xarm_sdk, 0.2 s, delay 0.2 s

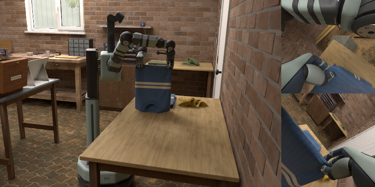R 461 -342 1139, 3 5 -100, 34 94 6, 2, tips 17 33 104, 24 48 105, 2 47 105, -11 43 103. L 251 -265 1136, -4 -11 -99, 34 93 -11, 1, tips 15 -36 102, 15 -50 106, 4 -48 105, -11 -45 103. Base. Camera -12 -2149 1438, 14 96 -26, 99 -14 2
right.set_servo_cartesian([461.5, -341.8, 1138.7, 176.7, 0.5, 160.1])
right.set_gripper_position(24)
right.move_thumb(16.9, 32.8, 103.6)
right.move_index(23.9, 47.9, 105.4)
right.move_middle(2.1, 47.4, 104.8)
right.move_ring(-11.3, 43.2, 102.7)
left.set_servo_cartesian([250.7, -265.4, 1135.7, -173.6, 0.2, 159.8])
left.set_gripper_position(7)
left.move_thumb(14.7, -35.9, 102.5)
left.move_index(15.3, -50.2, 105.6)
left.move_middle(3.8, -48.2, 105.0)
left.move_ring(-10.7, -44.9, 103.2)
base.move(0.0, 0.0, 0.0)

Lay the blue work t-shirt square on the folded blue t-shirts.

right.set_servo_cartesian([470.6, -324.4, 1135.6, 177.4, 0.7, 159.6])
right.set_gripper_position(0)
right.move_thumb(17.6, 62.2, 87.3)
right.move_index(16.5, 30.7, 97.5)
right.move_middle(3.5, 38.3, 100.3)
right.move_ring(-10.7, 41.9, 102.0)
left.set_servo_cartesian([261.0, -246.8, 1131.5, -173.1, 0.3, 159.3])
left.set_gripper_position(0)
left.move_thumb(17.2, -61.4, 88.2)
left.move_index(16.6, -29.6, 96.6)
left.move_middle(3.9, -38.9, 100.4)
left.move_ring(-10.6, -42.9, 102.3)
base.move(-0.1, 0.1, 0.0)
